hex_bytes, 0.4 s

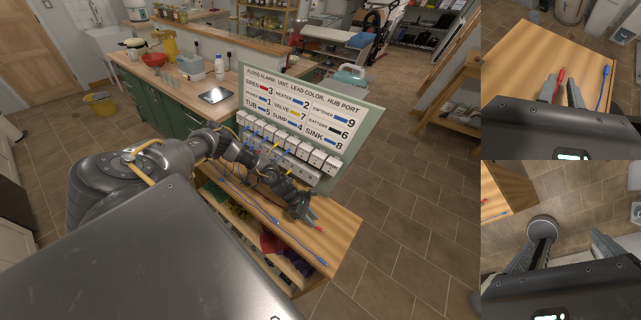R 509 303 -136, 0 100 0, 67 0 -74, 110. L 297 704 321, 67 64 -38, -50 0 -87, 24. Base. Head 48 47. Camera 745, 0 73 68, 100 0 0

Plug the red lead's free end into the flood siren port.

8008008008008008000007F2800905800800800CCB800800800800800
